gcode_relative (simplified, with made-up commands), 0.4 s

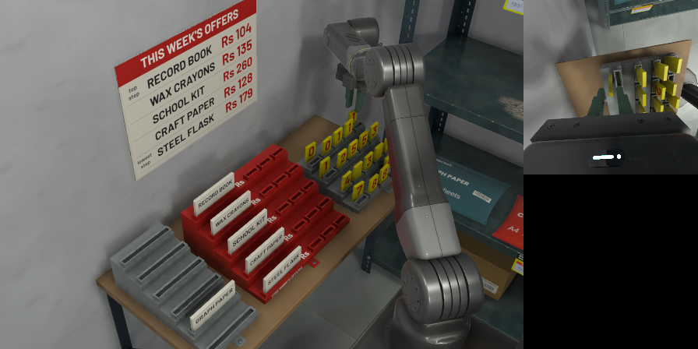R 562 -485 138, 0 1 -100, -100 9 0, 22. Base. Camera -133 760 1129, 48 -58 -67, -77 -64 0

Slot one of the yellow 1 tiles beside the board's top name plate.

G91 G1 X-0.2 Y-0.8 Z-18.4 A-0.3 B0.4 C-1.5 S21.8
